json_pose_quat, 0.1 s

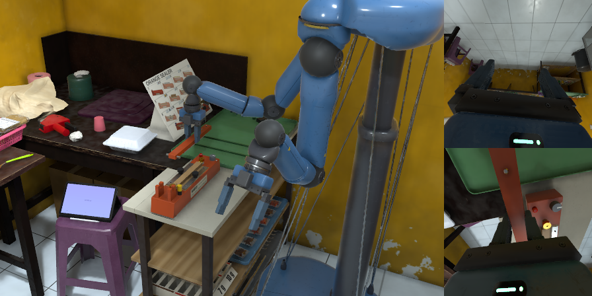R 557 -117 131, 0 -1 -100, -98 19 -1, 31. L 228 544 258, 23 52 -82, -91 41 0, 94. Base. Camera 35 1485 932, 22 -87 -45, -97 -25 2
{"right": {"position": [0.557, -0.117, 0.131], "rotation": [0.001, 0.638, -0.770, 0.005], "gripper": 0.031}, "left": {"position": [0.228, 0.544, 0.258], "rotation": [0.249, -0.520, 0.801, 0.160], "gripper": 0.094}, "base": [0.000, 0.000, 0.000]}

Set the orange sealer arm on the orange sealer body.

{"right": {"position": [0.544, -0.065, 0.141], "rotation": [0.000, 0.638, -0.770, 0.003], "gripper": 0.000}, "left": {"position": [0.227, 0.544, 0.258]}}
